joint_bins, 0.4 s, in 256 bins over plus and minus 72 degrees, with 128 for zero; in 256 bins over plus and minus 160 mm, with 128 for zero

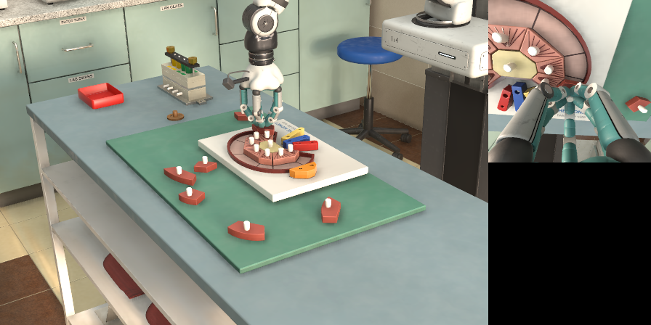R joints 12 34 112 0 34 128, 540 -101 913, 0 0 -100, -76 -65 0, 8, tips 0 -12 145, 12 -4 145, 7 10 146, -7 10 145, -11 -4 145. Torso joints 741. Base. Camera 1436 1347 1586, -45 -79 -42, -86 52 -4

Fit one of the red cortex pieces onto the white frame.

127 129 127 128 127 129 0 128 128 128 128 128 128 128 128 128 127 128 129 128 128 128 128 128 128 128
